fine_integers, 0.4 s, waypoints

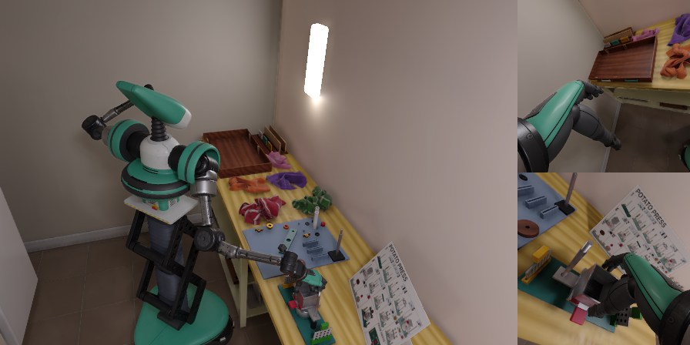R -38 -750 958, 1 0 -100, 76 -65 1, 85, tips 15 -4 125, 24 97 126, 7 97 125, -10 40 65, -22 40 59. L 394 314 1250, 0 0 -100, -100 0 0, 96, tips 15 12 123, 21 -106 124, 4 -106 125, -13 -107 122, -28 -104 102. Base. Camera -960 -1010 2044, 75 41 -52, 50 -86 4
-3821,-74959,95783,28465,13148,74,8542,1477,-360,12453,2369,9657,12566,657,9706,12545,-968,4021,6508,-2151,3953,5878,39385,31368,125012,22205,-22209,31,9600,1506,1199,12309,2111,-10566,12424,396,-10620,12530,-1255,-10690,12154,-2813,-10439,10221,0,0,0

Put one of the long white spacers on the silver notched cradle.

-3510,-74866,102459,28477,13149,52,8404,1488,-300,12454,2356,9620,12560,656,9606,12545,-971,4031,6522,-2149,3883,5936,39388,31365,125013,22203,-22208,29,9600,1504,1199,12309,2111,-10566,12424,396,-10620,12530,-1256,-10691,12154,-2814,-10439,10221,3,9,2
